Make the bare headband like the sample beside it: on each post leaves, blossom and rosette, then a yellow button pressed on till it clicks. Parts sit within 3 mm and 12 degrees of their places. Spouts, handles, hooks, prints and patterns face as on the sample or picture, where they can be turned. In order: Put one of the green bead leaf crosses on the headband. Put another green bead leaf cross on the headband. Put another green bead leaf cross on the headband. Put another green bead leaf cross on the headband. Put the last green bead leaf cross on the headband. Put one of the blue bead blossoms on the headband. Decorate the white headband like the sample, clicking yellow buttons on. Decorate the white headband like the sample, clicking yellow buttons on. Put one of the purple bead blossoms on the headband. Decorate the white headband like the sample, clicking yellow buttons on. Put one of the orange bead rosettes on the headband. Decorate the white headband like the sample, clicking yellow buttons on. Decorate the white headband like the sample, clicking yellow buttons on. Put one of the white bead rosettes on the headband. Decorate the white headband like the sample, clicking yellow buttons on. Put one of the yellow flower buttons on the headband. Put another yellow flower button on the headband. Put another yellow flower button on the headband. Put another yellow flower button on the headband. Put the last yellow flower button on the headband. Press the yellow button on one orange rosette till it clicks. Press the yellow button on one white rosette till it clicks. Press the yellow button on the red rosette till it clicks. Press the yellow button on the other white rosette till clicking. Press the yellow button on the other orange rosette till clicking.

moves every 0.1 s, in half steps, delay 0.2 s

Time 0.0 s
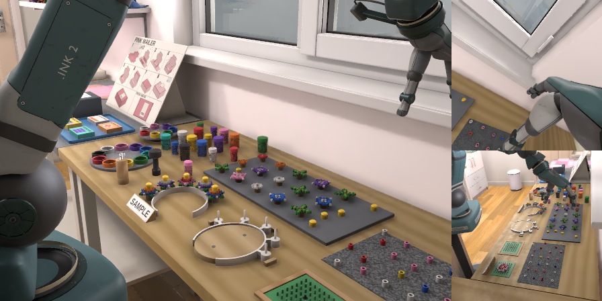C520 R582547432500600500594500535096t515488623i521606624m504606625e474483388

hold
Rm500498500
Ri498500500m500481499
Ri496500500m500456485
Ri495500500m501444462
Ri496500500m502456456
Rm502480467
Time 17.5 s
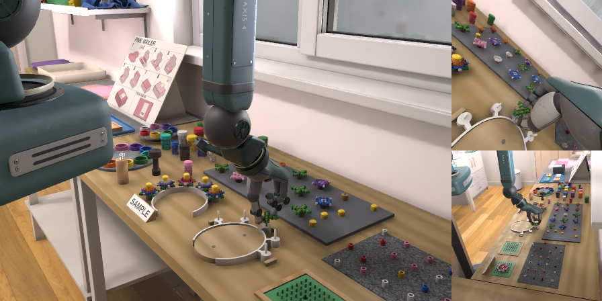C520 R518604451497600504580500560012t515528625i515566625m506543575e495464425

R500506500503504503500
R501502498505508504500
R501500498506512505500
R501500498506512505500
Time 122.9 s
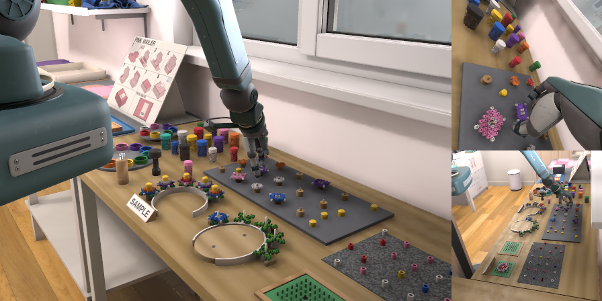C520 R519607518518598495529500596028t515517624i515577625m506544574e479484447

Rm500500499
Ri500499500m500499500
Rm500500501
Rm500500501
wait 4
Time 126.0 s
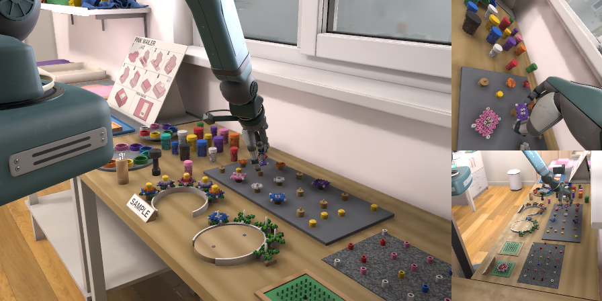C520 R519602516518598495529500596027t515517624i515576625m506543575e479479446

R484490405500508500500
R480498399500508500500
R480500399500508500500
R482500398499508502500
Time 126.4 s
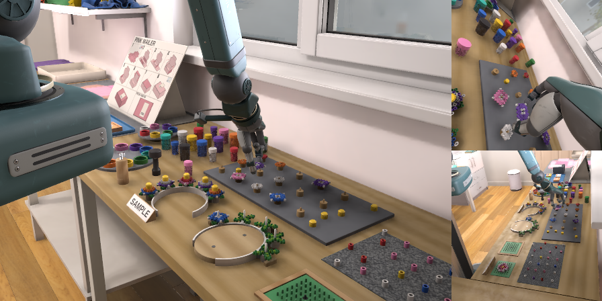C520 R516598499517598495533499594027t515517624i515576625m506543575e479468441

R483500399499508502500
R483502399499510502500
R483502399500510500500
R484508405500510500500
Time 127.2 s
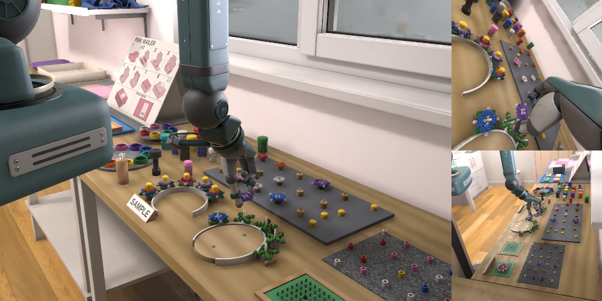C520 R508600461516598492545500589027t515517624i515576625m506543575e484459432

hold
hold
hold
hold
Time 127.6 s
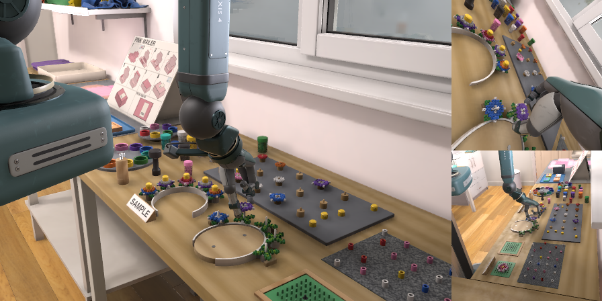C520 R507602457516598492546500589027t515517624i515576625m506543575e486462432

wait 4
R499504502
R499506502
hold
hold
hold
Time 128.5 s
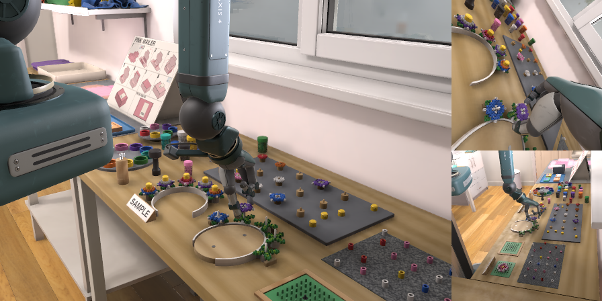C520 R507603458516598492546500589027t515517624i515576625m506543575e487463432

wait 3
R500504500
R500506500
R500506500
R500506500
hold
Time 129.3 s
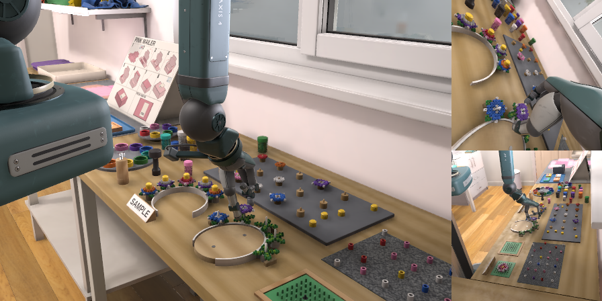C520 R507604458516598492546500589027t515517624i515576625m506543575e487463432

hold
hold
hold
R500504500498498499500
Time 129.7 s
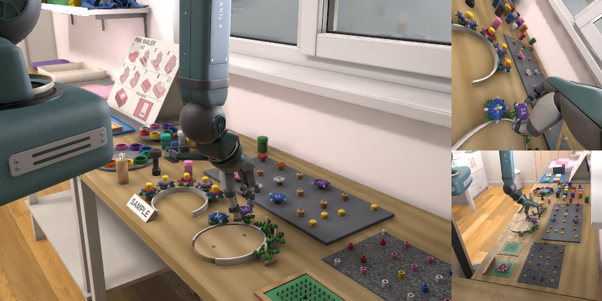C520 R507605458516598492546500589027t515517624i515576625m506543575e487464432

R500506500
R500506500497492495500
R498502499496488492500
R497500500496486492500
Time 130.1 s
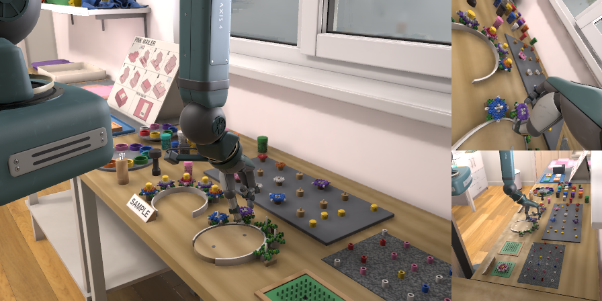C520 R507605458517598491545500589027t515517624i515576625m506543575e487465433

R497500500496490492500
R500500500498494496500
hold
hold
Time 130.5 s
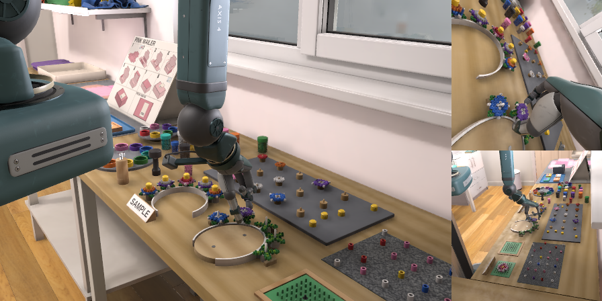C520 R507605458523597491538500593027t515517624i515576625m506543575e487465433

hold
hold
Rt500495500i500505500
hold
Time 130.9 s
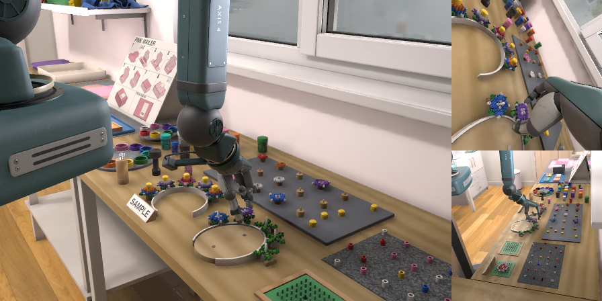C520 R507605458524597491537500593027t515517624i515576625m506543575e487465433

hold
hold
hold
hold
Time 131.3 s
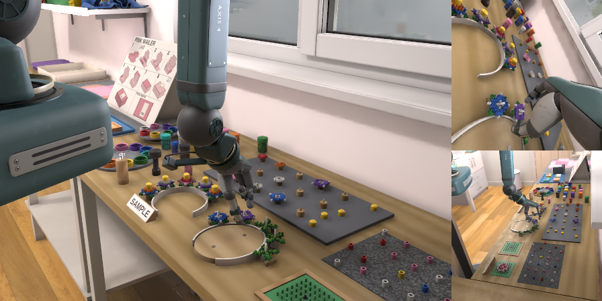C520 R507605458524597491537500593034t515513624i515580625m506543575e487465433

R500492500
R500478500
R499468510503502503500
R499466526508508506500
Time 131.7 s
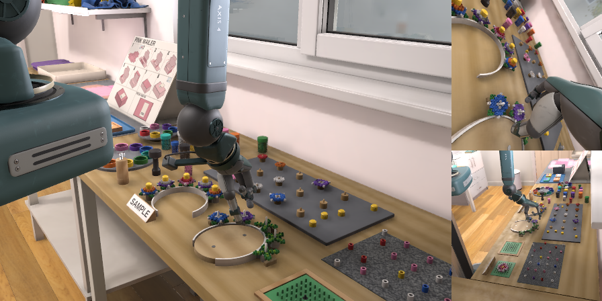C520 R507605458524597491537500593034t515513624i515581625m506543575e487465433

R501474543512516513500
R503486558517522517500
R503494568519524518500
R500498568519524521500
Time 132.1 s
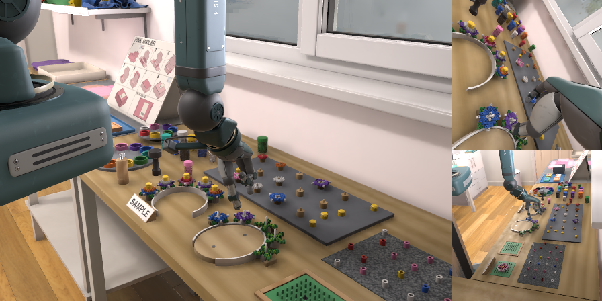C520 R507599462519598494543498590034t515513624i515581625m506543575e484459432

R500498568519526521500
R500500568519526521500
R501500567519524521500
R501500567519524521500
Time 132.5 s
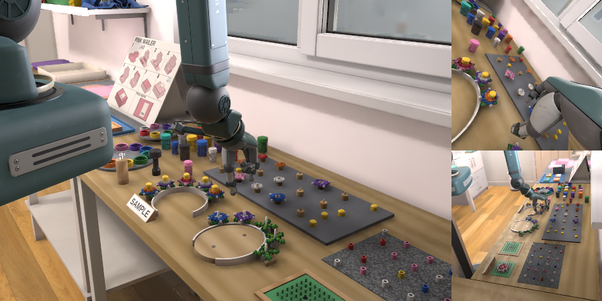C520 R507598478502600506561493579034t515513624i515581625m506543575e481462436

R501500567519524521500
R500502565519524521500
R500502565519524521500
R500508565517524523500
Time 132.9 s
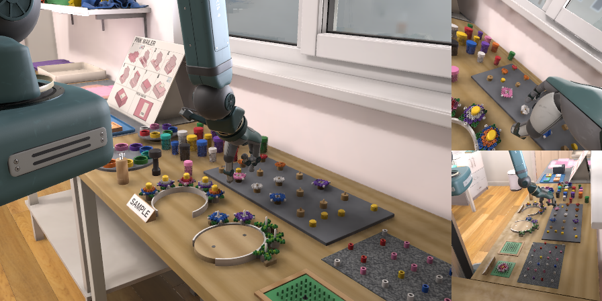C520 R507598491491598518573494568034t515513624i515581625m506543575e479465439

R500520555516522519500
R500536540511516515500
R501540524506510508500
R499534510
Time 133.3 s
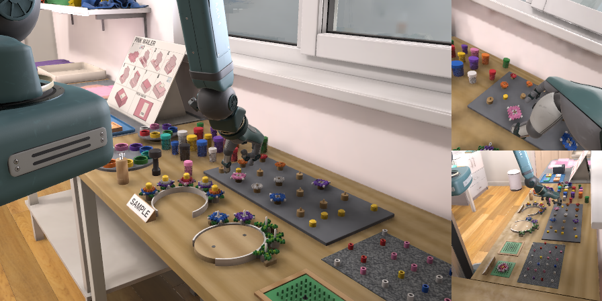C520 R506600504481593532584499554034t515513624i515581625m506543575e478471443

R502522501
R501510498501500498500
hold
hold
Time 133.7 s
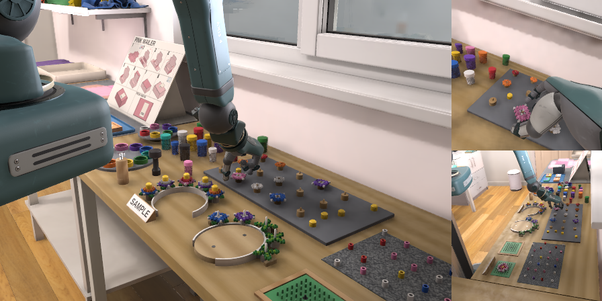C520 R506607508479591535586501551034t515513624i515581625m506543575e479478445

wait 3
Rt500504500i500498500m500500499
Ri500497500m500500498
R498500499i500498500m500500499
Rt500503500i500497500m500500499
Rm500500501
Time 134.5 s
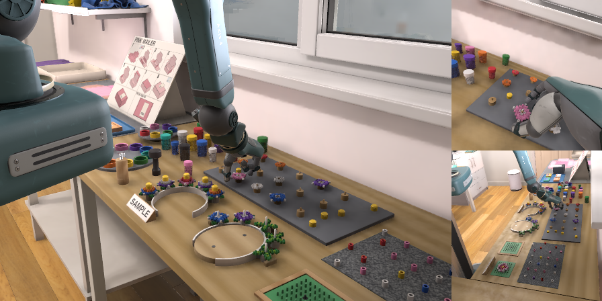C520 R507607508479591535586500551031t515515624i515579625m506544574e479478445

Rt500499500i500499500
Rt500499500
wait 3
Rt500501500i500498500
Rm500500499
Rt500502500
Rt500501500i499500500m500500501
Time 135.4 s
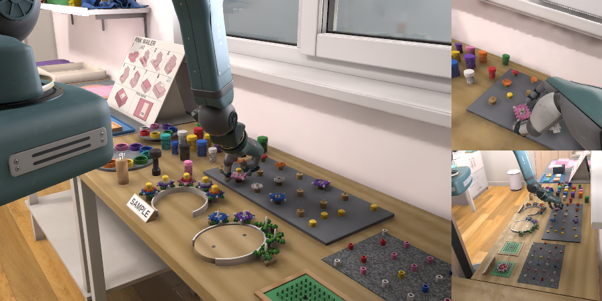C520 R506607507479591535586500551029t515517624i515577625m506543574e479478445

Ri499500500m500500501
Ri500500499
Ri501500500
hold
